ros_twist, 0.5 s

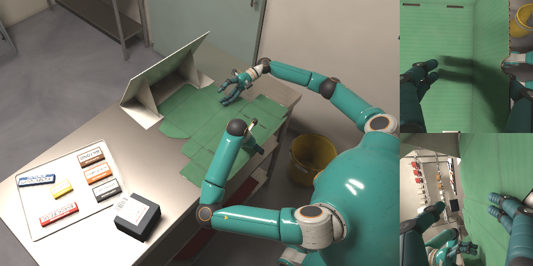R 701 -89 61, 25 93 -28, -8 -27 -96, 69, tips 0 -44 145, 12 42 147, -12 43 146. L 459 22 33, 0 -47 -88, -100 -1 1, 91, tips 0 54 145, 12 -53 147, -12 -54 147. Base. Camera 63 755 1158, 41 -45 -79, -74 -67 0

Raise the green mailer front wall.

right_twist: {linear: {x: 0.000, y: 0.000, z: 0.000}, angular: {x: 0.00, y: 0.00, z: 0.00}}
right_gripper: {position: 0.070}
right_thumb: {thumb_x: 0.000, thumb_y: 0.000, thumb_z: 0.000}
right_index: {index_x: 0.000, index_y: 0.000, index_z: 0.000}
right_middle: {middle_x: 0.000, middle_y: 0.000, middle_z: 0.000}
left_twist: {linear: {x: 0.001, y: 0.000, z: -0.008}, angular: {x: 0.00, y: 0.00, z: 0.00}}
left_gripper: {position: 0.090}
left_thumb: {thumb_x: 0.000, thumb_y: 0.000, thumb_z: 0.000}
left_index: {index_x: 0.000, index_y: 0.000, index_z: 0.000}
left_middle: {middle_x: 0.000, middle_y: 0.000, middle_z: 0.000}
cmd_vel: {linear: {x: 0.000, y: 0.000}, angular: {z: 0.000}}
